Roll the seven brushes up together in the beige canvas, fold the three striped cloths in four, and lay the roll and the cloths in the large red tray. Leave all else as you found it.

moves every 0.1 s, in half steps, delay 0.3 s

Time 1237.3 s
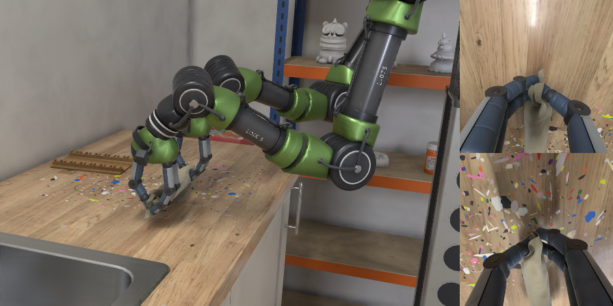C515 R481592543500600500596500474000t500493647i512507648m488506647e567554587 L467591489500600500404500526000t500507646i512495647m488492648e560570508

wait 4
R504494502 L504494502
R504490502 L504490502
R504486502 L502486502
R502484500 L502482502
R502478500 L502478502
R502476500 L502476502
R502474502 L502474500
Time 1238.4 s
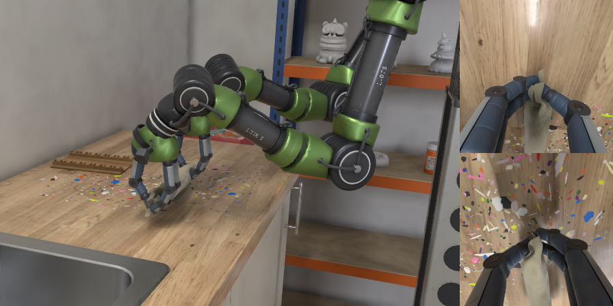C515 R481591543500600500596500474000t500493647i512507648m488506647e567554587 L467590489500600500404500526000t500507646i512495647m488492648e560570508

R502472502 L504472500
R502470502 L504470502
R502470502 L502470502
R502472502 L502470502
R502472502 L502472502
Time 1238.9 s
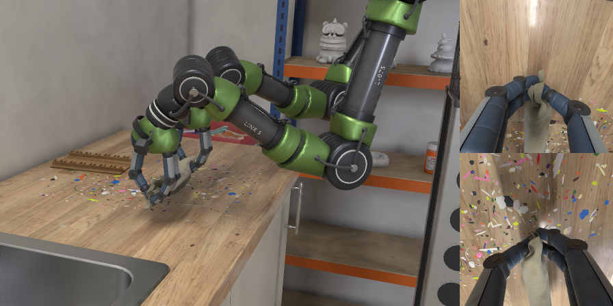C515 R481586543500600500596500474000t500493647i512507648m488506647e566554586 L467586489500600500404500526000t500507646i512495647m488492648e558570507

R502474502 L502474502
R504478502 L504478502
R504482502 L502482502
R504486500 L502486500
R502490500 L502490500
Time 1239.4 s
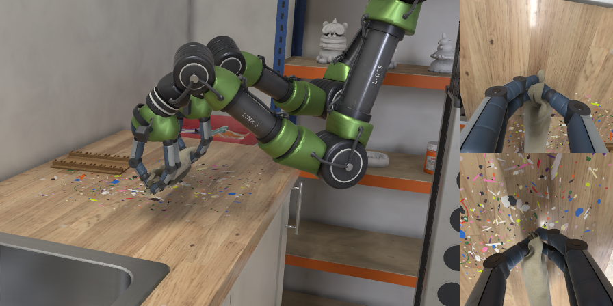C515 R481581543500600500596500474000t500493647i512507648m488506647e565553585 L467580489500600500404500526000t500507646i512495647m488492648e556569506

hold
hold
hold
hold
B500500499
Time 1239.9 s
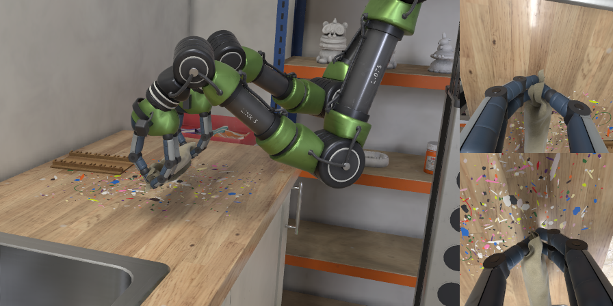C515 R481578543500600500596500474000t500493647i512507648m488506647e564552585 L467578489500600500404500526000t500507646i512495647m488492648e554569506

B500499496
B500498493
B500498491
B500498489
B501497488
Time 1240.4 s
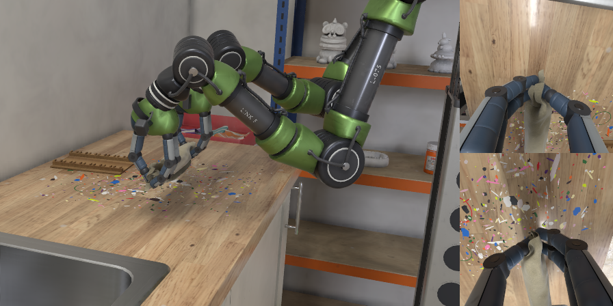C515 R481578543500600500596500473000t500493647i512507648m488506647e565552585 L467578490500600500404500527000t500507646i512495647m488492648e554569506

B501497486
B500497485
B500496484
B500496483
B500496483
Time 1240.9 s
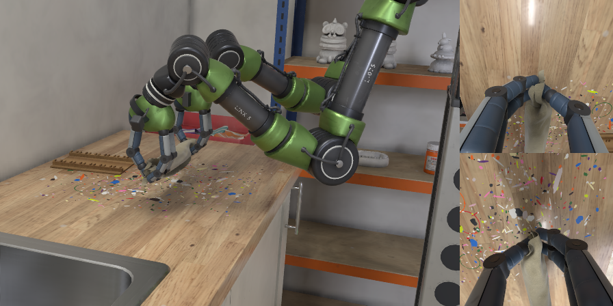C515 R481578551500600500595500469000t500493647i512507648m488506647e566552589 L464578498500600500405500531000t500507646i512495647m488492648e552569510

B500496484
B501497485
B501497486
B500497488
B500498490
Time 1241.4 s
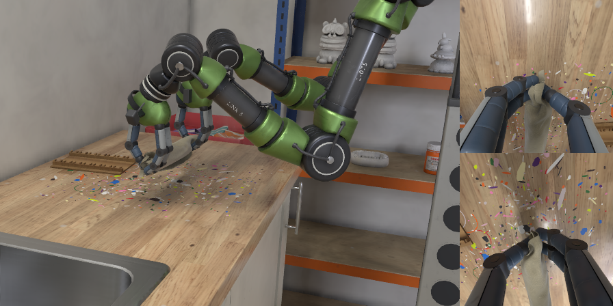C515 R481578561500600500593500463000t500493647i512507648m488506647e569552594 L461578509500600500407500537000t500507646i512495647m488492648e550569516

B500499492
B500499495
hold
B500499499
B500499497
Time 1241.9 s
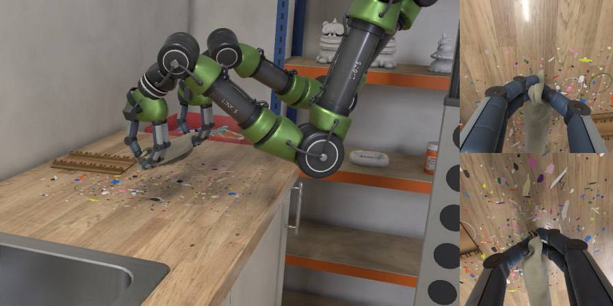C515 R481578568500600500591500459000t500493647i512507648m488506647e570552597 L459578517500600500409500541000t500507646i512495647m488492648e548569520

B500499495
B501499492
B501498490
B500497488
B500497487
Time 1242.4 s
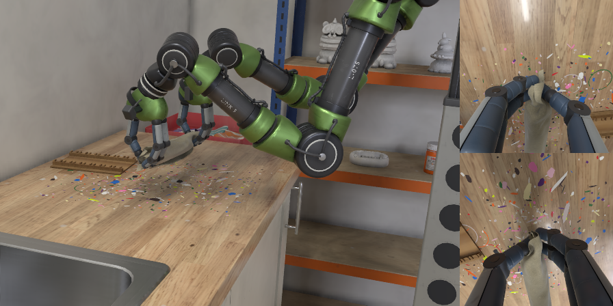C515 R482578570500600500591500458000t500493647i512507648m488506647e571552598 L459578519500600500409500542000t500507646i512495647m488492648e548569522

B500497485
B500496484
B500496483
B501496483
B501496484
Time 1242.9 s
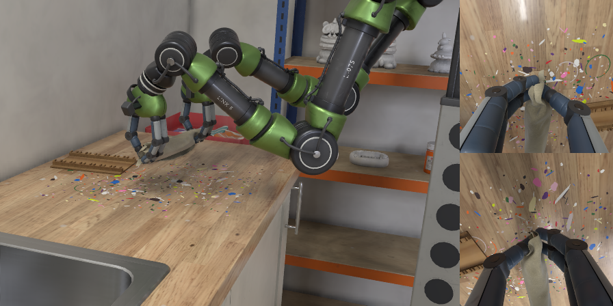C515 R482578577500600500589500454000t500493647i512507648m488506647e573552602 L458578527500600500411500546000t500507646i512495647m488492648e546569526

B500497485
B500497485
B500497486
B500497489
B500498491
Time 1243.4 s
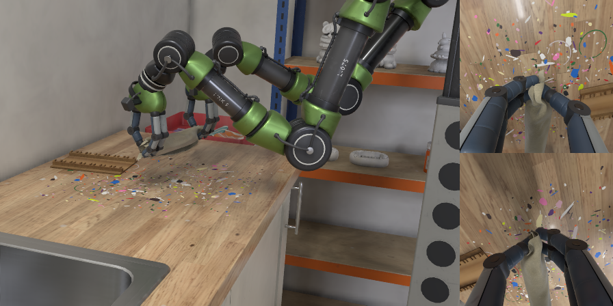C515 R484578588500600500586500448000t500493647i512507648m488506647e576552606 L456578540500600500414500552000t500507646i512495647m488492648e545569533

B501499493
B501499495
hold
B500500499
B500499497
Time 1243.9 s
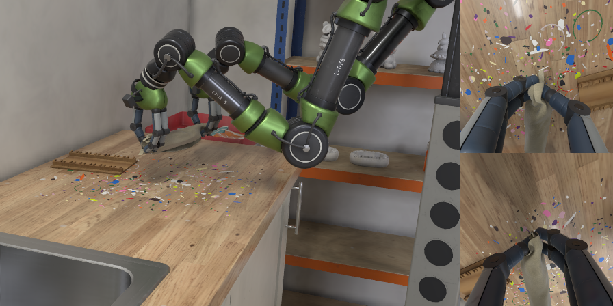C515 R486578595500600500584500445000t500493647i512507648m488506647e578552609 L456578548500600500416500555000t500507646i512495647m488492648e544569537

B500499494
B500498492
B500498490
B500497488
B500497486
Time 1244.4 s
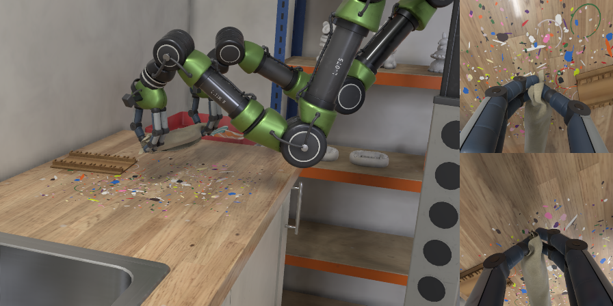C515 R486578596500600500583500444000t500493647i512507648m488506647e579552610 L456578550500600500417500556000t500507646i512495647m488492648e544569538

B500497485
B500496484
B501496483
B501496483
B500497484
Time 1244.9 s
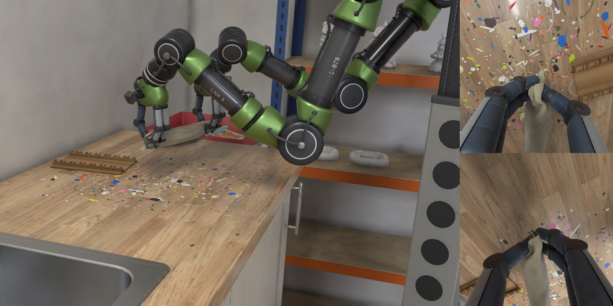C515 R489578604500600500580500440000t500493647i512507648m488506647e582552613 L456578560500600500420500560000t500507646i512495647m488492648e543569543

B500497485
B500497485
B500497487
B500497489
B501497491
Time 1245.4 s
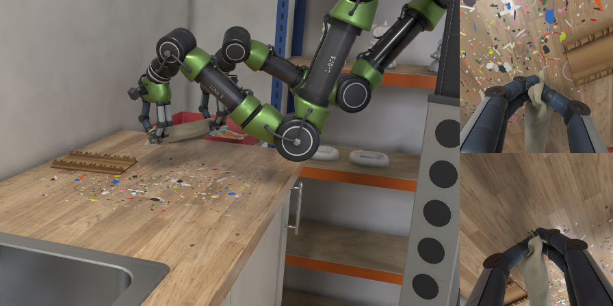C515 R492578614500600500576500435000t500493647i512507648m488506647e585552617 L456578572500600500424500565000t500507646i512495647m488492648e542569550

B501498492
B500499495
hold
B500500499
B500500497
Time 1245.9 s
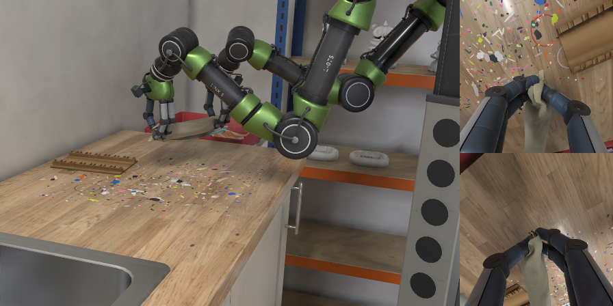C515 R495578621500600500573500432000t500493647i512507648m488506647e588552620 L458578579500600500427500568000t500507646i512495647m488492648e542569554

B500499494
B500498492
B500497490
B501497488
B501497486
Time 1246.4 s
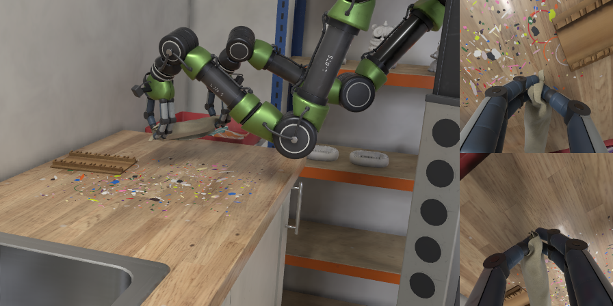C515 R495578622500600500573500431000t500493647i512507648m488506647e589552620 L458578581500600500427500569000t500507646i512495647m488492648e542569555

B500497485
B500497484
B500496484
B500496484
B500496484
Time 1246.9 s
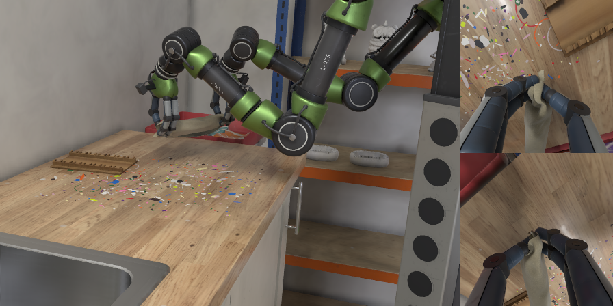C515 R499578630500600500569500428000t500493647i512507648m488506647e592552623 L459578591500600500431500572000t500507646i512495646m488492648e543569560

B501497484
B501497485
L502498500 B500497486
B500497488
B500498490
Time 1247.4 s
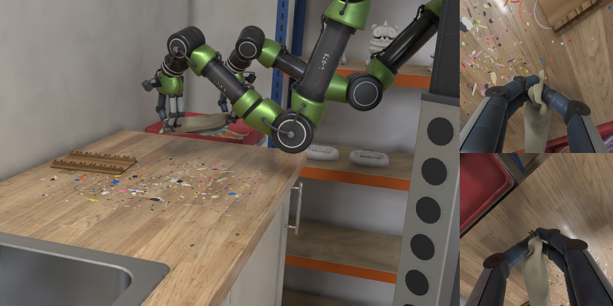C515 R504578638500600500565500424000t500493647i512507648m488506647e596552626 L462578601500600500435500576000t500507646i512495646m488492648e543569567

B500498493
B500499495
hold
B500500498
B500499496
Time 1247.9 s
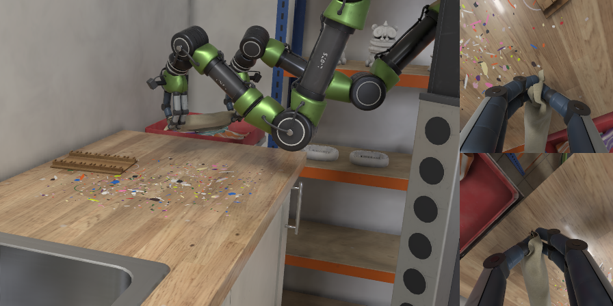C515 R508578644500600500561500421000t500493647i512507648m488506647e600552628 L464578610500600500439500579000t500507646i512495646m488492648e544569571

B500499495
hold
hold
hold
hold
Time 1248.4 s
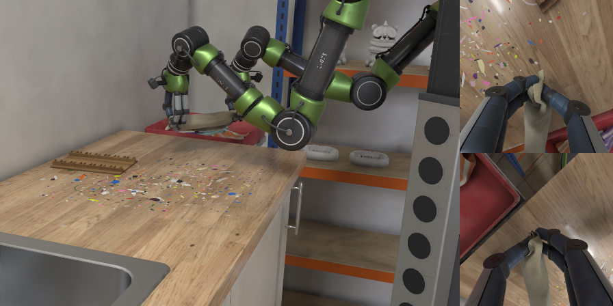C515 R509578646500600500560500420000t500493647i512507648m488506647e601552629 L465578612500600500440500580000t500507646i512495646m488492648e544569572

hold
hold
hold
hold
hold
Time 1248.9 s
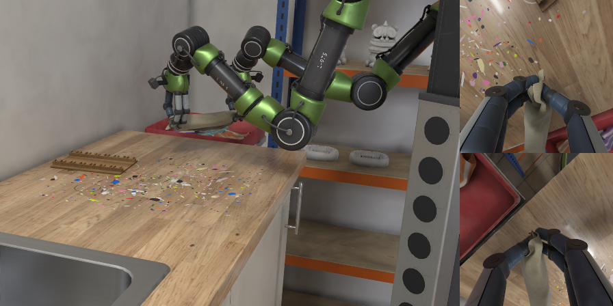C515 R509578646500600500560500420000t500493647i512507648m488506647e601552629 L465578612500600500440500580000t500507646i512495646m488492648e544569572

hold
hold
hold
hold
hold
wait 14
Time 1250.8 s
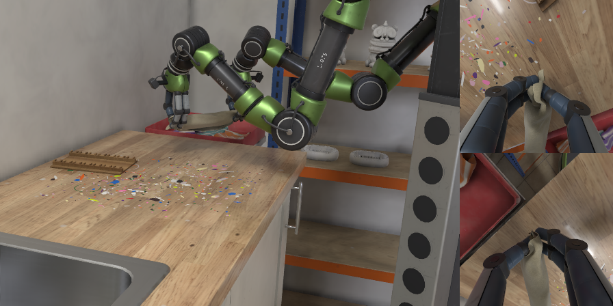C515 R509578646500600500560500420000t500493647i512507648m488506647e601552629 L465578612500600500440500580000t500507646i512495646m488492648e544569572

hold
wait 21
R504498502 L500498504
R504498502498502502500 L499498510498502500500
R502498504498504502500 L495498514498506500500
R502498504498506502500 L493498518498508500500
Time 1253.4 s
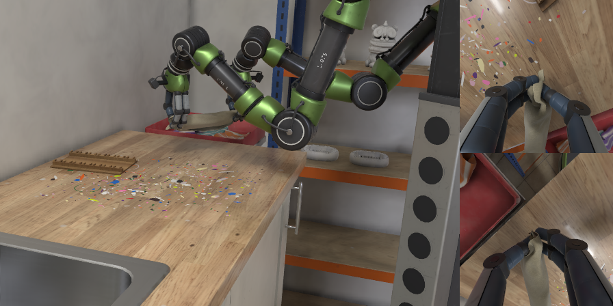C515 R509578646500600500560500420000t500493647i512507648m488506647e601552629 L465578612500600500440500580000t500507646i512495646m488492648e544569572

R502498506498510502500 L489498523500510500500
R502498506498512502500 L488498527500512502500
R503498508498512502500 L486498529500514502500
R501498508498512502500 L486498533498516502500
R501498508498514502500 L486498535498516502500
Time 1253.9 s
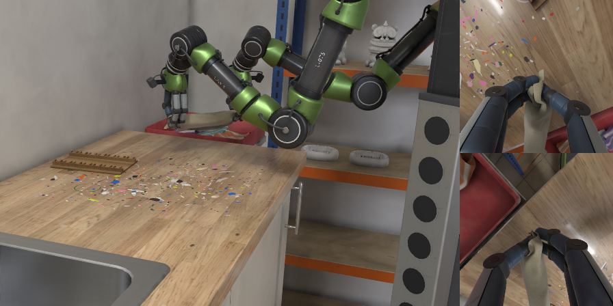C515 R509578647500600499558500419000t500493647i512507648m488506647e601552629 L464578615500600499442501582000t500507646i512495646m488492648e542568574

R501498510498516504500 L485498539498516502500
R501498510498516504500 L485500541498518502500
R501498512498516504500 L485498545498520502500
R501498514496518504500 L485498547498520502500
R501498514496518504500 L485498549498520502500
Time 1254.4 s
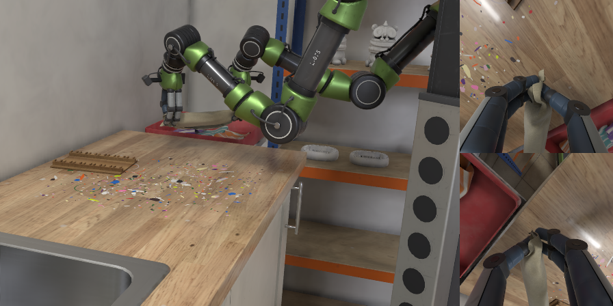C515 R508578649498600498550499413000t500493647i512507648m488506647e600551630 L460578622499600498452501588000t500507646i512495646m488492648e537566577

R501498516496518504500 L485498551498520502500
R499500516498518502500 L486498553498520502500
R499500516498518502500 L488498555498520504500
R499500518498518504500 L490498557500520504500
R499500520498518504500 L490500559498520504500
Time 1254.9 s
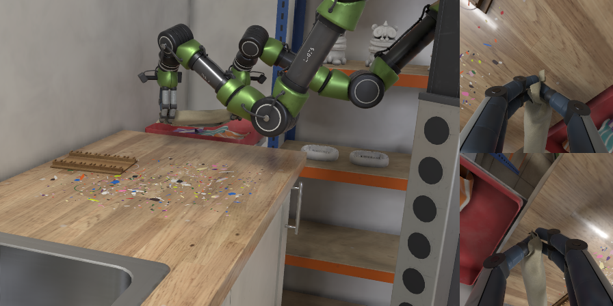C515 R508578652494600496538498408000t500493647i512507648m488506647e599551631 L456579632497600497465502594000t500507646i512495646m488492648e532563582

R499500522498518504500 L490500561498520504500
R499502522498520504500 L490500561498522504500
R500502524498518504500 L492502563498522504500
R498502524498518504500 L494502563498520504500
R498502524498518504500 L496502562498520506500
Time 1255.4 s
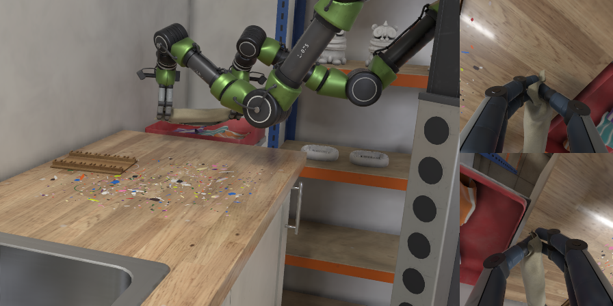C515 R507579655492600495527498404000t500493647i512507648m488506647e598550633 L453579643495600496477503597000t500507646i512495646m488492648e527559588

R498504524498518504500 L496502562498518506500
R500504524498518504500 L498502562498518506500
R500504524498516504500 L498502560498518506500
R500504524498516504500 L500504558498518504500
R500506524498516504500 L500504558498518504500
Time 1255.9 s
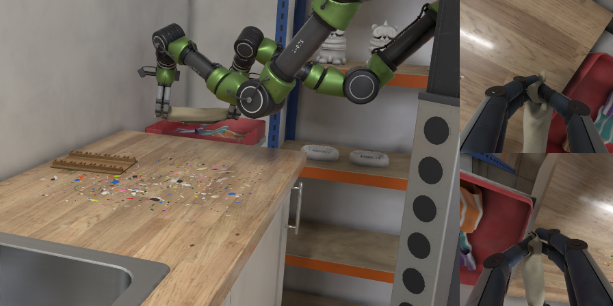C515 R506580661489599495513497401000t500493646i512507648m488506647e597549635 L451580657491599495493505600000t500507646i512495646m488492648e523554595

R500506524498516504500 L500504556500518504500
R500506524498514504500 L504506554500516506500
R501506522498514504500 L503508552500516506500
R501508522498512504500 L505510550498514506500
R501510520498512504500 L505510548498514506500
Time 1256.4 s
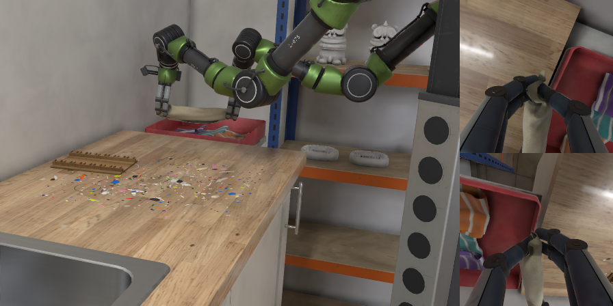C515 R505581666485599495502496400000t500493646i512507648m488506647e596548637 L450581670487599495506506600000t500507646i512495646m488492648e520549602

R499514520498512504500 L505512544498512506500
R501514520498512504500 L505512542498512504500
R501514518498510504500 L505512540500512504500
R501512518498510504500 L507512538500510504500
R501512516500508504500 L506512534500510504500
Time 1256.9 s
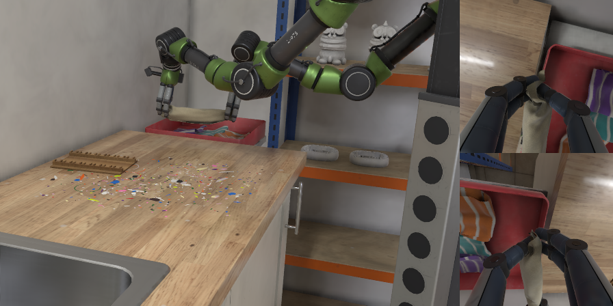C515 R504584670482598495493494400000t500493646i512507648m488506647e596547639 L450584680483598495516508598000t500507646i512495646m488492648e519545608

R503512514500508504500 L508510532500508504500
R503510512500506502500 L508510526500508504500
R503510512498506502500 L506508524500506504500
R503506510 L505506520
R503506508500504502500 L505504516500504502500
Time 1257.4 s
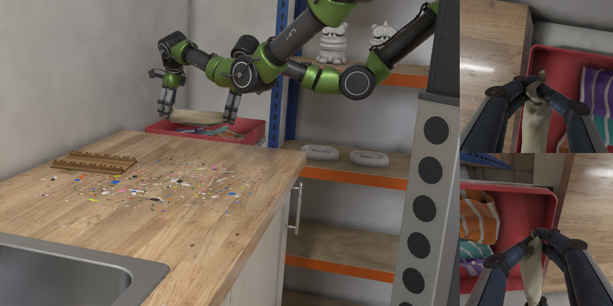C515 R504587674479598496486493401000t500493646i512507648m488506647e596547640 L450587688480598496523509597000t500507646i512495646m488492648e519541612

L505502510
hold
hold
R504498500
hold
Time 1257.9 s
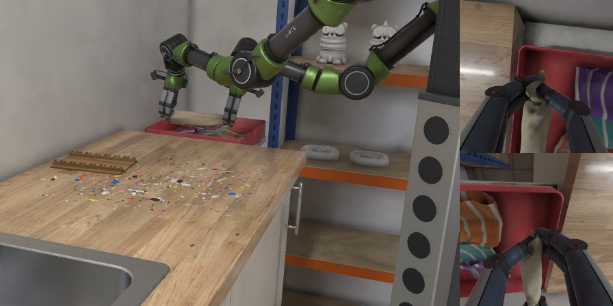C515 R504589676478598496483492402000t500493646i512507648m488506648e596547641 L451589692478598496526509596000t500507646i512495646m488492648e519539615

hold
R502500502 L504500500
R502504502 L504504500498500500500
R504508502498500500500 L504508502
R504510500 L504510502498500502500
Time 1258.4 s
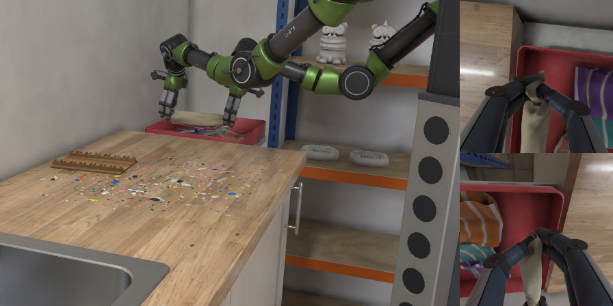C515 R504589676478598496483493402000t500493646i512507648m488506648e596547641 L451589692478598497526509596000t500507646i512495646m488492648e519539615

R504514502 L504512504
R504516502 L504514504
R504518502498502502500 L504518504498502502500
R504520502 L504518504
R504522504 L504522504
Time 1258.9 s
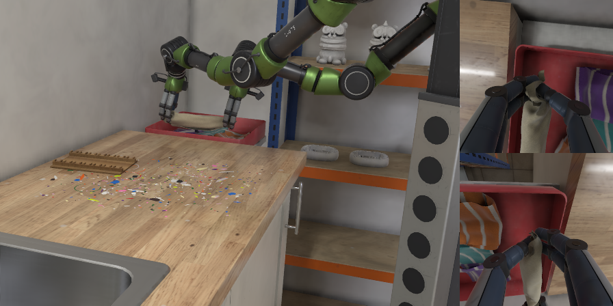C515 R504591677478598495483492402000t500493646i512507648m488506648e597547641 L451591693478597495526511596000t500507646i512495646m488492648e519539615

R506522504 L506522504500500502500
R506524506 L506524506500500504500
R504524506 L506524506
R504524506 L506524506
R506526506 L506524506
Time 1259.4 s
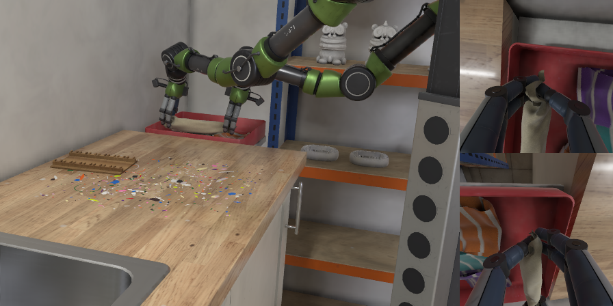C515 R504596678478597495482491402000t500493646i512507648m488506648e597548642 L451596694477597495527512596000t500507646i512495646m488492648e519538616

R507526508 L506524506502500504500
R507524508 L506524506
R507522508 L506524506
R507522508 L507520508
R507520510 L507518508500500502500
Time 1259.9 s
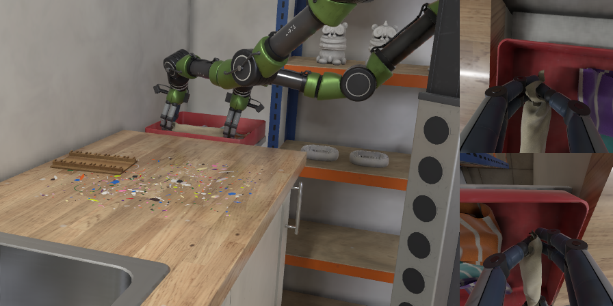C515 R505602679478597495482491402000t500493646i512507648m488506648e598548642 L452602695475597495527512596000t500507646i512495646m488492648e519538617

R507518510 L507516508
R505514510 L507514508
R505512508 L505510508
R505508508 L507508508
R504506506 L506506506
